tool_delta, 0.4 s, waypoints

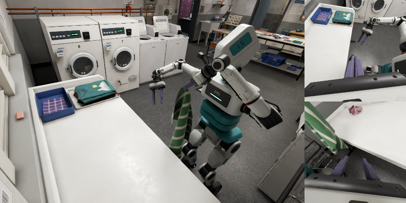R 88 742 1061, 6 66 -75, -83 45 33, 58. L 218 440 794, -36 78 51, 67 -16 73, 3. Base. Camera 1731, 3 57 82, 100 -6 0

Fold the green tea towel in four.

R500500500 L500504499502491472499 B500500500
